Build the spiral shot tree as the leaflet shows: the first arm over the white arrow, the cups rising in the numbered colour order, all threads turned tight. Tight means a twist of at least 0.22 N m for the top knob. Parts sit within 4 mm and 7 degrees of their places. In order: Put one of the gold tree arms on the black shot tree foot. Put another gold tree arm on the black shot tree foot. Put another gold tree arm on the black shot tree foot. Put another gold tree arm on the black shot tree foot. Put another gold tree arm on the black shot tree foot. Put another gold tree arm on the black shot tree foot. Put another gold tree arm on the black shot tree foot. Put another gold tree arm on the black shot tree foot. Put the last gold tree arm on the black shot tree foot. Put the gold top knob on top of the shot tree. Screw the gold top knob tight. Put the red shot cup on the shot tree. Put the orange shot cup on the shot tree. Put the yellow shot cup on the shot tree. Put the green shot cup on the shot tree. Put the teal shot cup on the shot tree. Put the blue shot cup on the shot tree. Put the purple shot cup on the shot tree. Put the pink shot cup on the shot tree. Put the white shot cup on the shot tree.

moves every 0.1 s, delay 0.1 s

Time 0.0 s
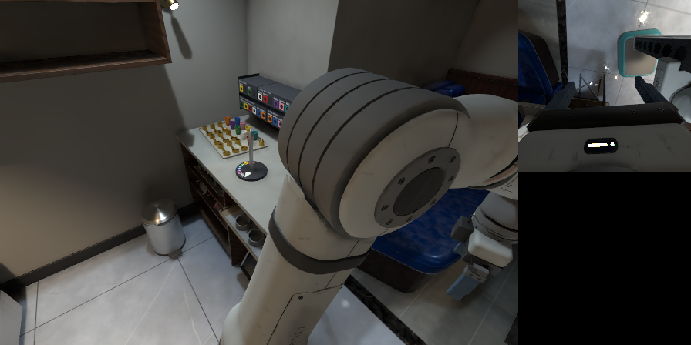C536 R603610316501600500437501422110e521522285 E450536

hold
B502500500
B507500501
B514500502
B521500504
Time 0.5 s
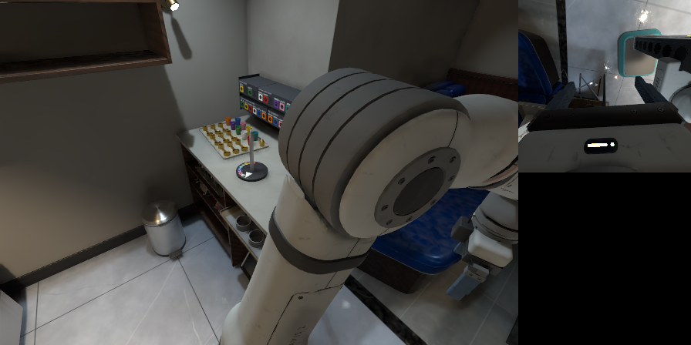C536 R603611316501600500437501422110e521522286 E450536

B527500506
B534500509
B540501511
B545501513
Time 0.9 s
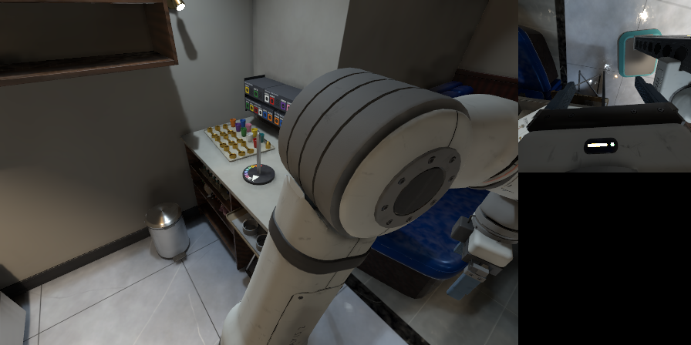C536 R603611316501600500437501422110e521522286 E450536

B550500514
B555500514
B558501516
B560501518
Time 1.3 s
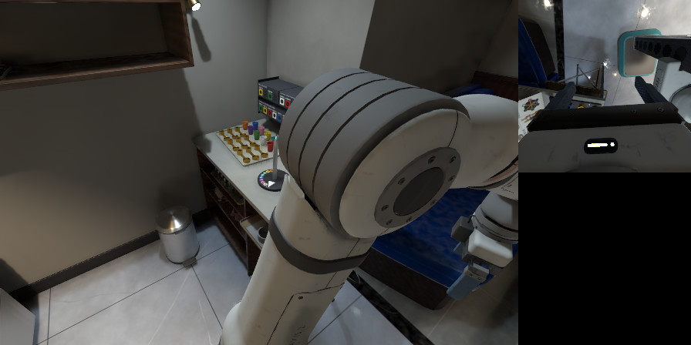C536 R603610316501600500437501422110e521522285 E450536

B562501518
B563501518
B562501518
B561501518
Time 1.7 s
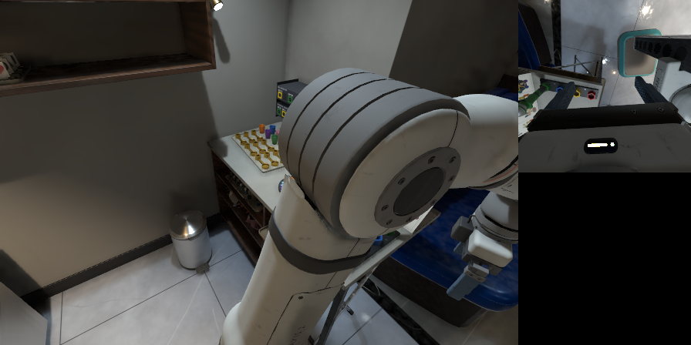C536 R603610316501600500437501422110e522522285 E450536

B560501518
B558501518
B554501518
B550502517
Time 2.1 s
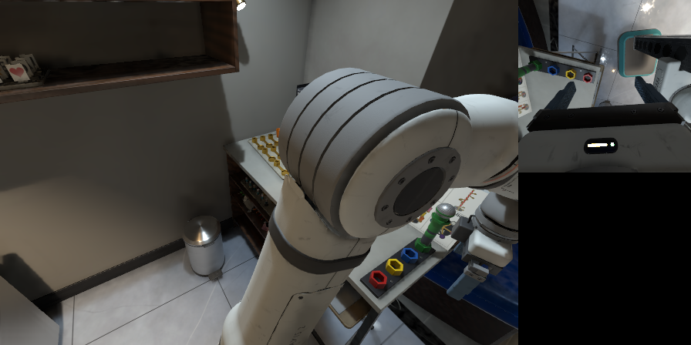C536 R603610316501600500437501422110e522522285 E450536

B545502516
B539502513
B533501510
B527502508
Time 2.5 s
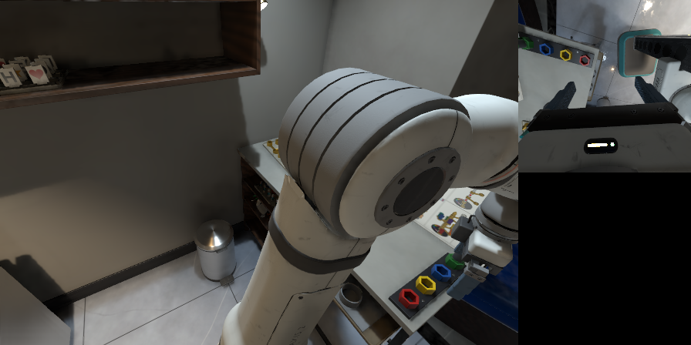C536 R603610316501600500437501422110e521522285 E450536

B521501506
B513501504
B506501502
B503501499
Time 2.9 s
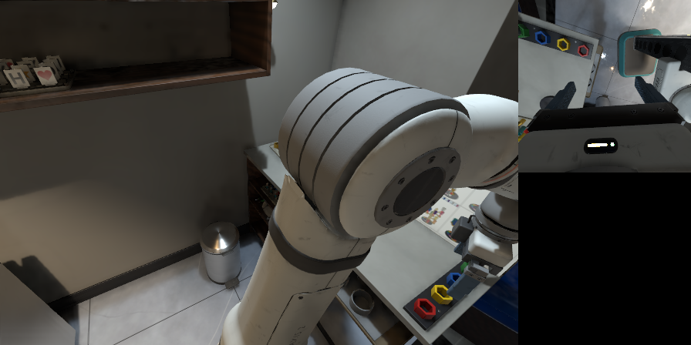C536 R603610316501600500437501422110e521522285 E450536

B505501494
B508501485
B512501473
B515501460
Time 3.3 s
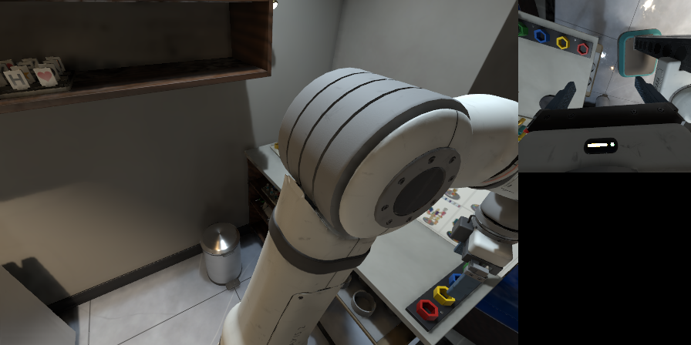C536 R603610316501600500437501422110e521522285 E450536

R500500500 B519501449
R500500499 B522501438
B526501427
R500500500 B529501416
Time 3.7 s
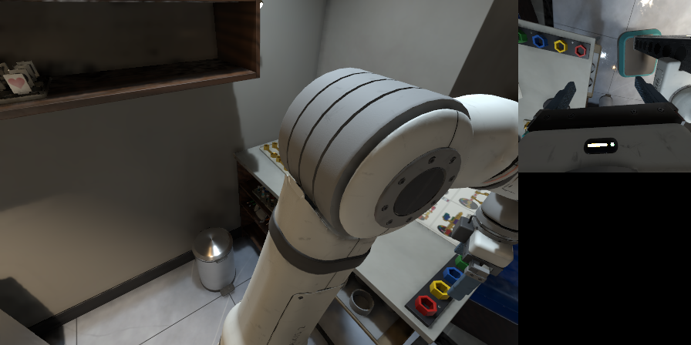C536 R603610315501600500437501422110e521522285 E450536

B532500405
R500500500 B534500394
R500500499500501500500 B537499385
B540499379
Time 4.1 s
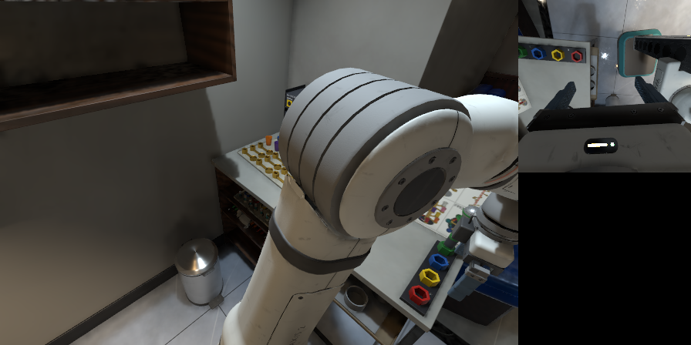C536 R603610315501600500437501423110e521522285 E450536

R500500500 B541499372
B542499367
B543499360
B545499359
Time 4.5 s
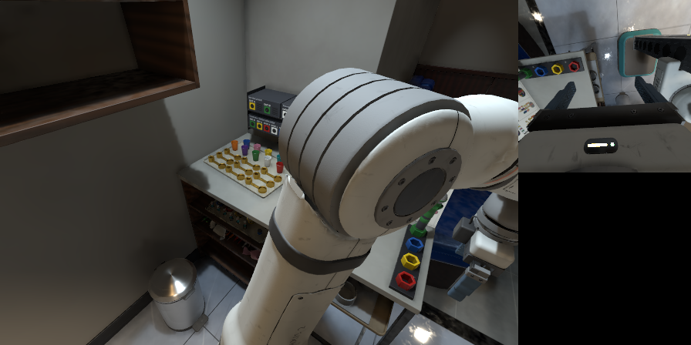C536 R603610315501600500436501423110e521522285 E450536

B545500358
R500500499 B545499353
B545499351
B545499353
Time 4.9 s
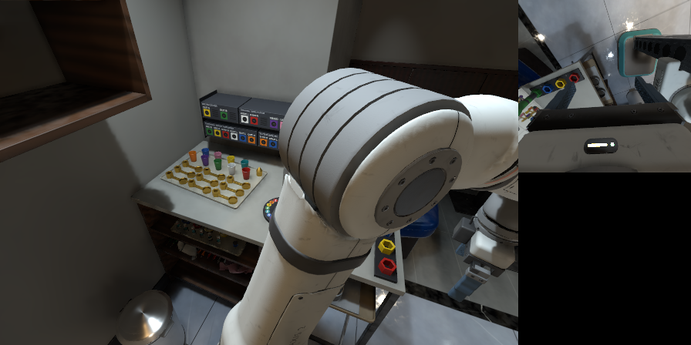C536 R604611315501600500436501423110e521522285 E450536

B543500352
B543498351
B542498354
B539500362
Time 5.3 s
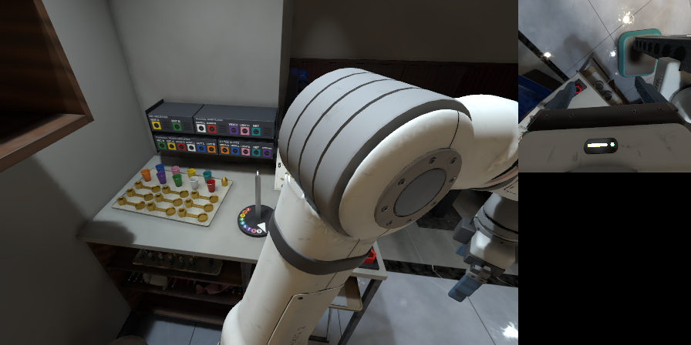C536 R604611315501600500437500423110e521522284 E450536

B537499364
B538496369
B533500382
R500499497 B530501387
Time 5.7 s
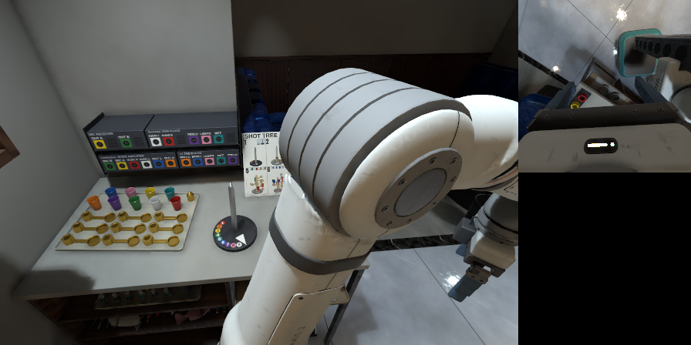C536 R604611314501600500437500423110e522522284 E450536

R501499496 B532497394
B528501408
B525503416
B523501420
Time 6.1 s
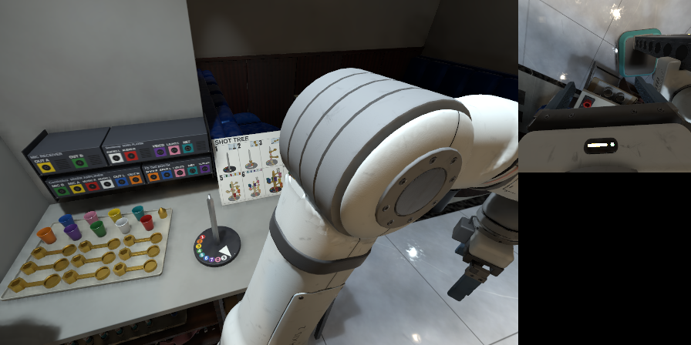C536 R604610316501600500436501423110e521522287 E450536

R500501505 B519502428
B514505441
B512504452
R500500502500499500500 B509504462
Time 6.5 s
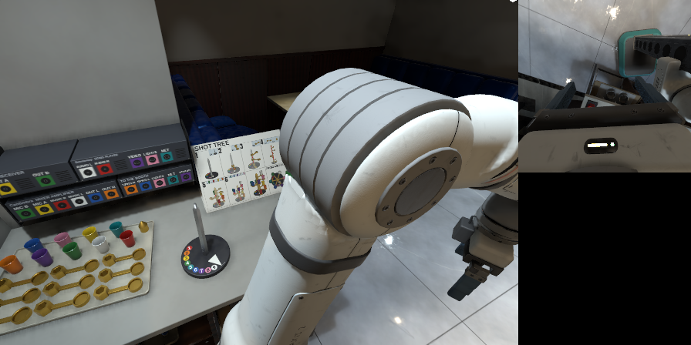C536 R604610316501600500436501423110e522522286 E450536

hold
hold
R500500499
R499500503
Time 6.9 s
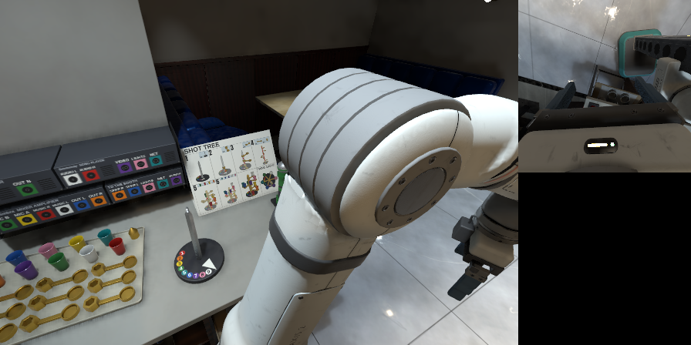C536 R603611315501600500437501422110e521522285 E450536

hold
hold
hold
hold
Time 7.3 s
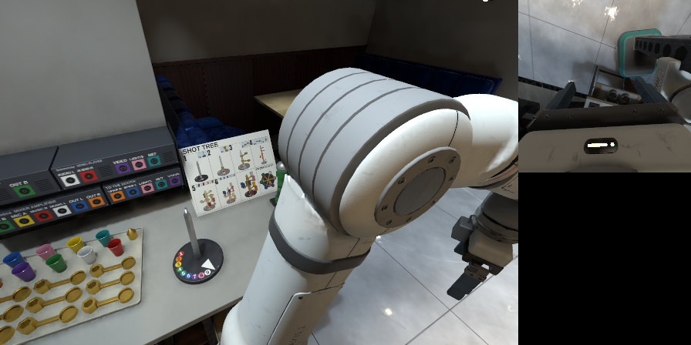C536 R603610316501600500437501422110e521522285 E450536

B500500500
R500502500
R501508500e500508500
R499516500e500517500
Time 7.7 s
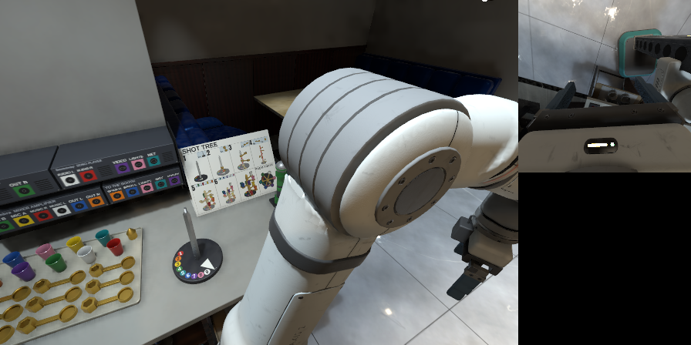C536 R603611316501600500437501422110e521522286 E450536

R499522501e500522500
R500526500e501522500
R500527500e502522501
R499523500e500522500
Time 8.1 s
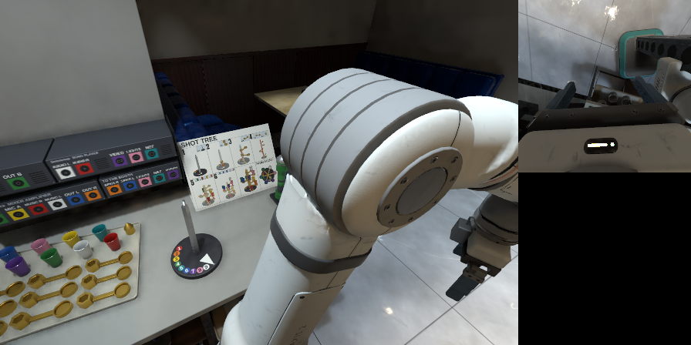C536 R603612316501600500437501422110e522522286 E450536

R500520500e499522500
R500521500e500522500
R500521500e500522500
R500522500e500522500
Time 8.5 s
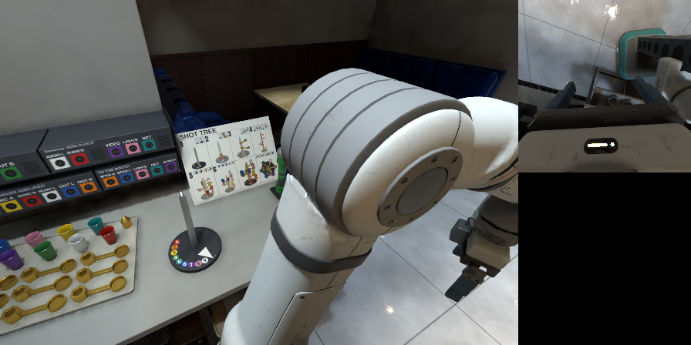C536 R603612316501600500437501422110e522522286 E450536

R500521500e500522500
R500521500e500522500
R500517500e499522499
R500511500e498517499
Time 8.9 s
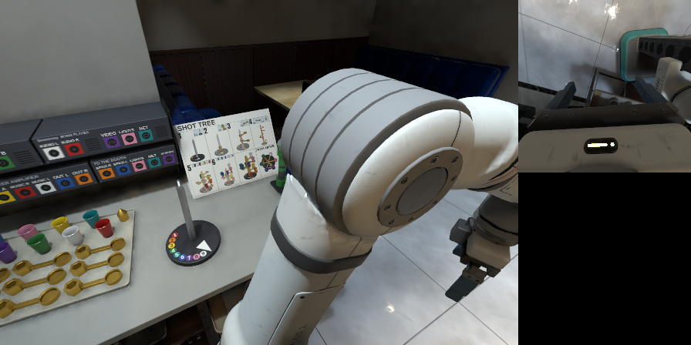C536 R603612316501600500437501422110e522521286 E450536

hold
hold
hold
hold
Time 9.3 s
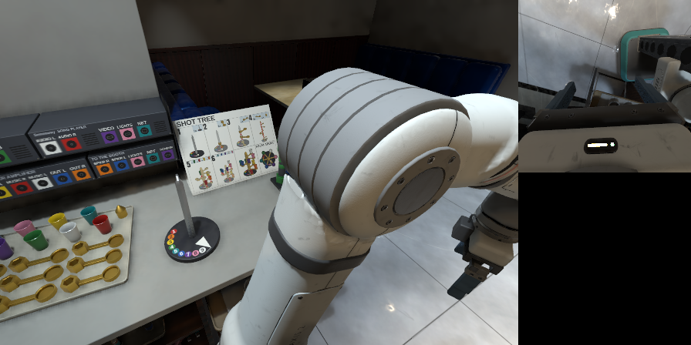C536 R603610316501600500437501422110e521522285 E450536

hold
E505500
E526502
E558505
E593508
E618510
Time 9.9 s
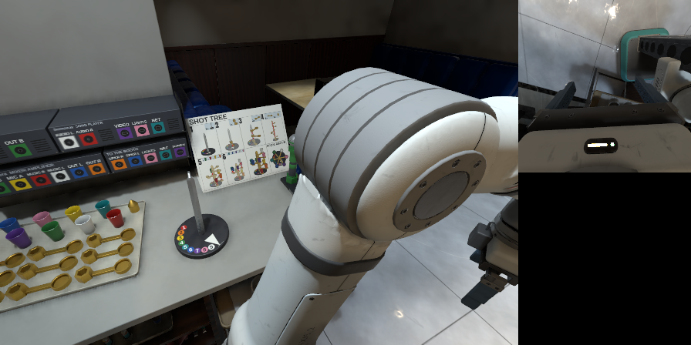C537 R614610302501600500428501431110e529521283 E457536

E627510
E618509
E591507
E555504
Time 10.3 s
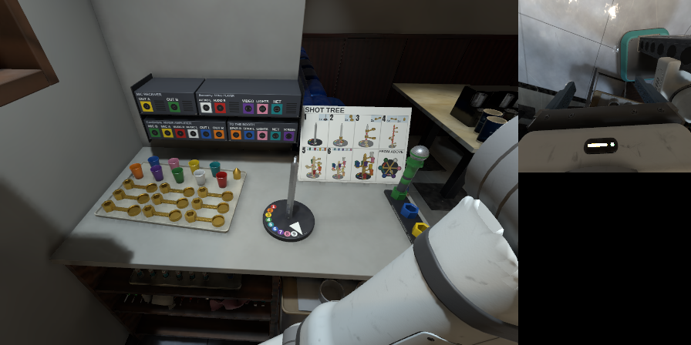C539 R636609247501600500405501469110e550521266 E483538

hold
hold
hold
hold
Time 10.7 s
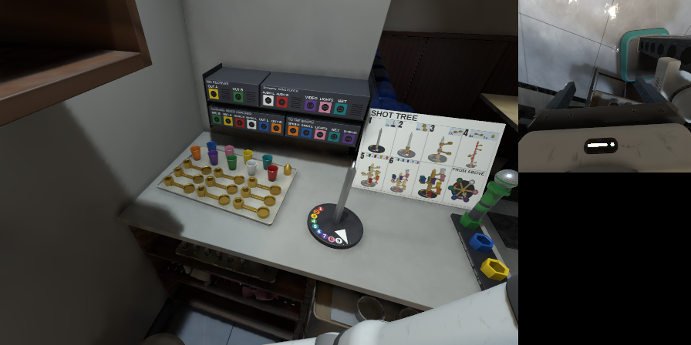C540 R637609221501600500401501488110e557520257 E494539

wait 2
R496498506499501500460
R491497514498502501460
R482494527497504500460
R475492537496505500460
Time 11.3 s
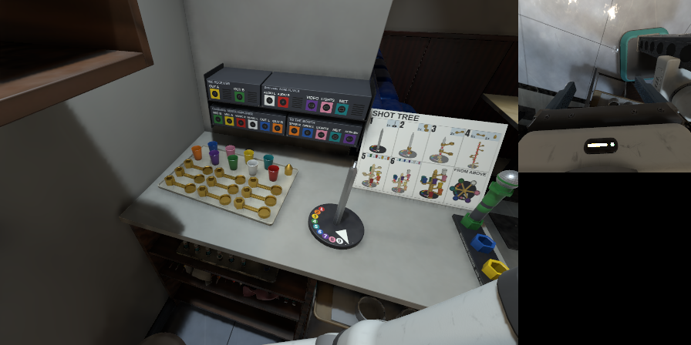C540 R634608225500600498400500490101e552519260 E494539

R467489547496506500460
R463488552496507500460
R461489553497507500461
R460489553498506500500
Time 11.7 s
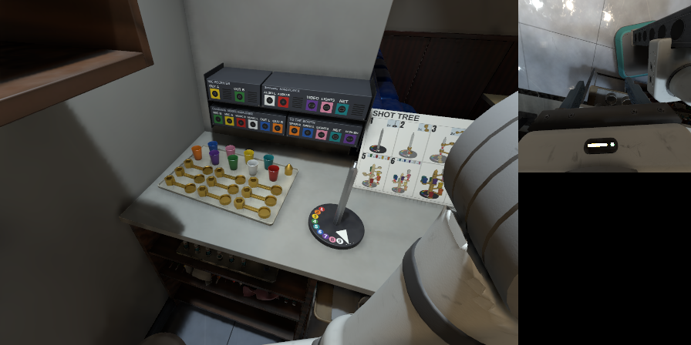C540 R622605242500600492400500498070e537518266 E494539

R460490554500505501500
R459490554501505501500
R458491553502505501500
R457492553503504500500
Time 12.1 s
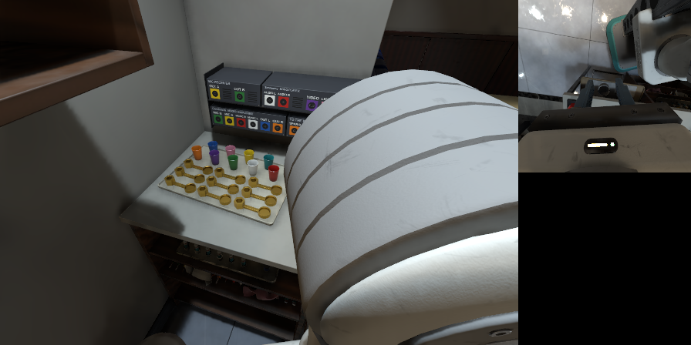C540 R604600266500600490400501507040e513521262 E494539

R457493553504503500500
R459494549505503500500
R473496531
R490498512502501501500
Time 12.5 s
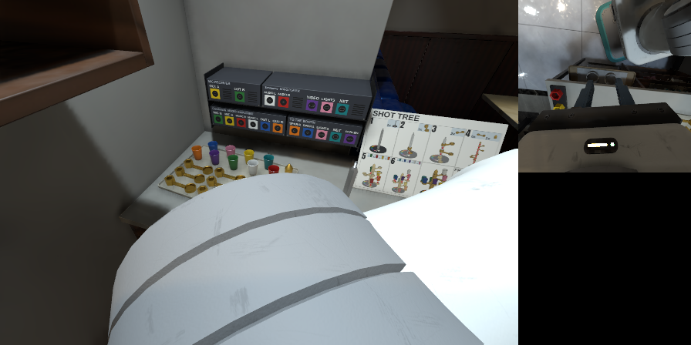C540 R588598284501600494401501511040e505524252 E494539

hold
R501500501
hold
hold
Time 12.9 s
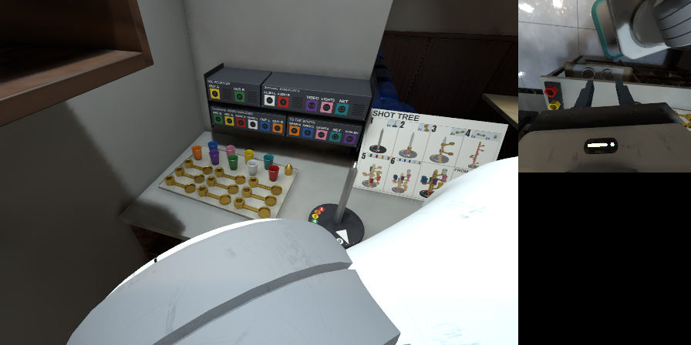C540 R586598288500600496401500512040e504525250 E494539

R506500502
R513500504
R522500507500500501500
R526500510
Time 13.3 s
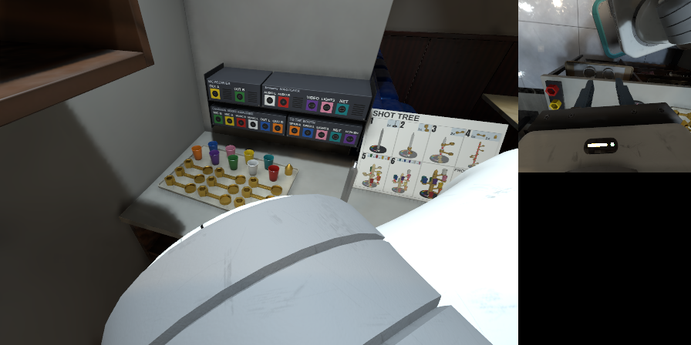C540 R591597289499600496401500512040e509523253 E494539

R520501515
R509502522501501500500
R494503533501502499500
R482505542501503499500
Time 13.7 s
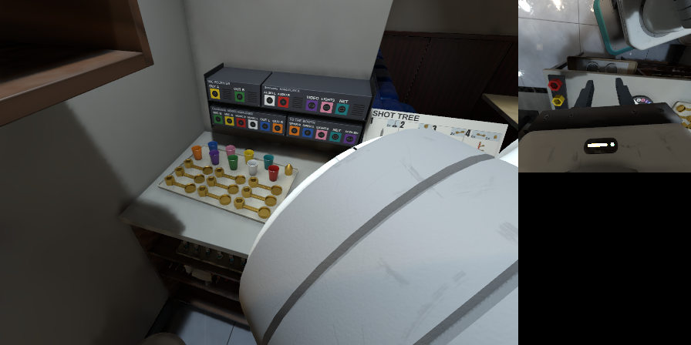C540 R595598298499600497401499514040e518520255 E494539

R470506548502503499500
R462507550503504500500
R456508549503504500500
R454508547503504500500
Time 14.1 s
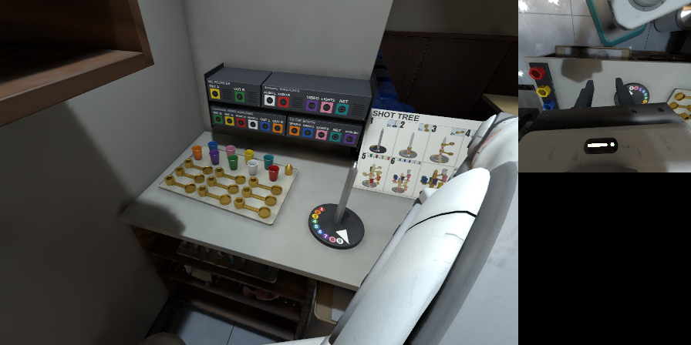C540 R583601316500600499402500518040e522520251 E494539

R452508545504504500500
R450508544504504500500
R448507542504504500500
R447507540504504499500
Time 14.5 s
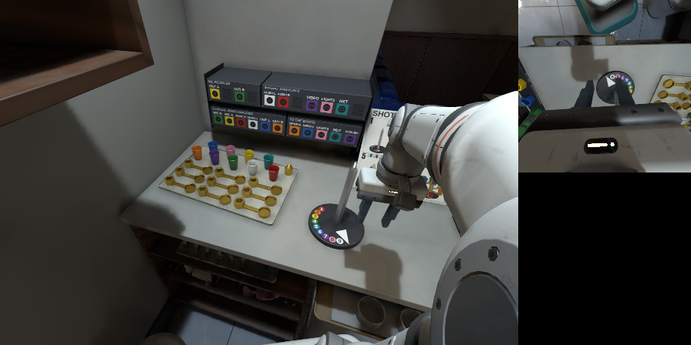C540 R560604336501600504403500524040e532519251 E494539

R446507538505504499500
R444507536505503500500
R443507533506503500500
R443508532506503499500
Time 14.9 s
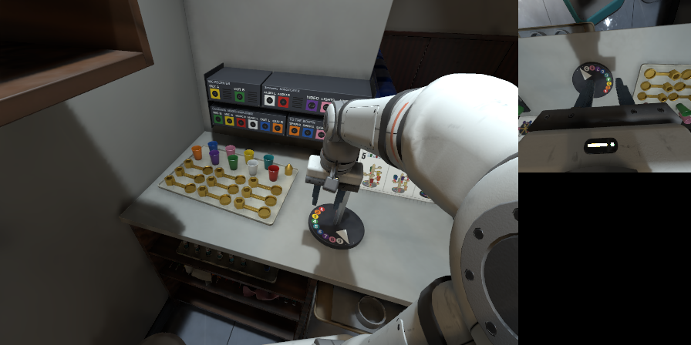C540 R538607351503599510404500529040e537518258 E494539

R442508531507503498500
R442508531508502498500
R442508531508502498500
R443508532508503498500
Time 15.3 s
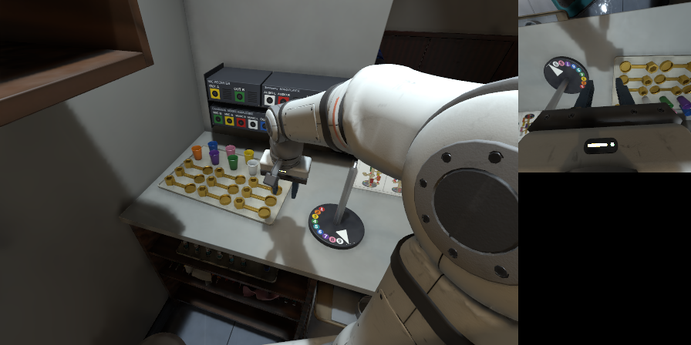C540 R514610364507598519405501532040e535518271 E494539

R443509533509503498500
R443509532510502498500
R443508532510502497500
R443509532511502496500
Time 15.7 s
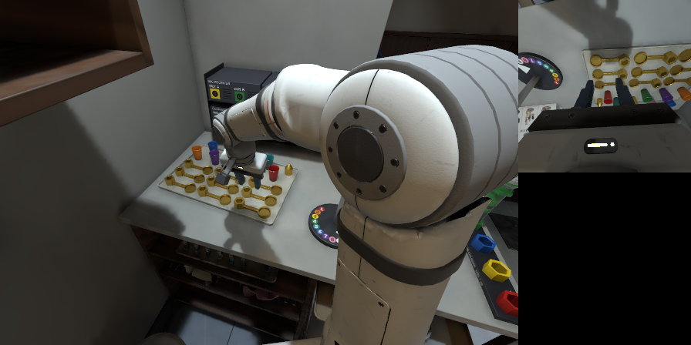C540 R491614377512594531407500536040e525521286 E494539

R443509533512502496500
R444509532513501496500
R444509532514501495500
R444509531514500495500
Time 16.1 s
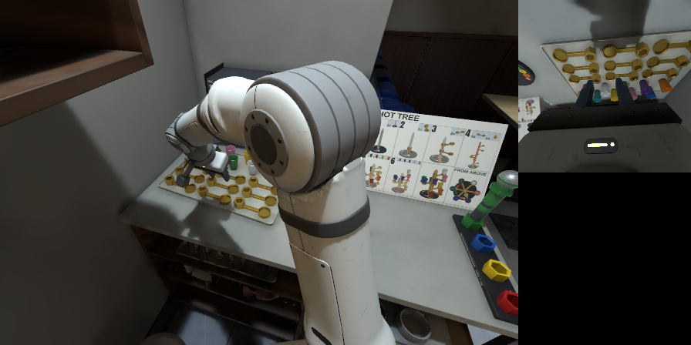C540 R467618390519586546408500539040e509528299 E494539

R448508529514500495500
R455507525514500495500
R468505518511499496500
R480503511507499497500
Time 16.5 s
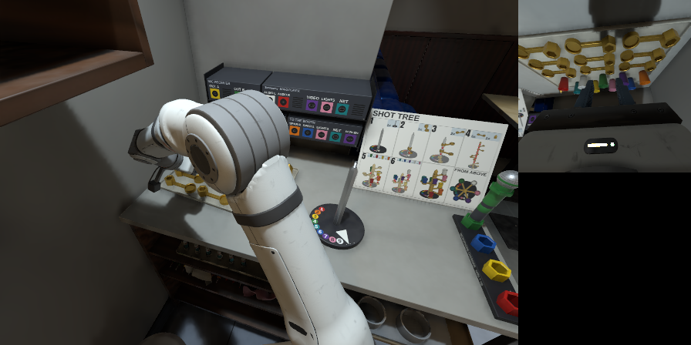C540 R449621400525576561408500538040e494537307 E494539

R492500505504500499500
R497500502
hold
hold
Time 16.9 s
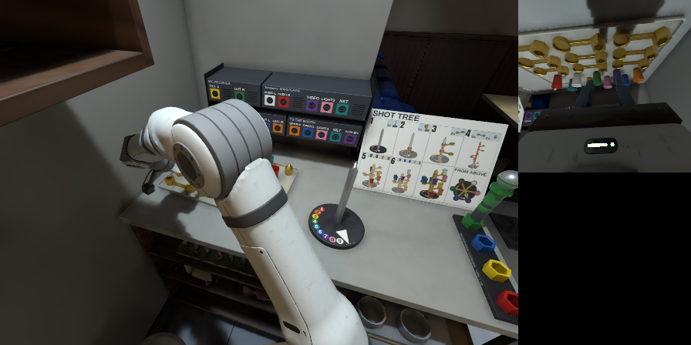C540 R446621401526573563408499539040e492539308 E494539

R502503502
R504508505
R508516509
R510523511
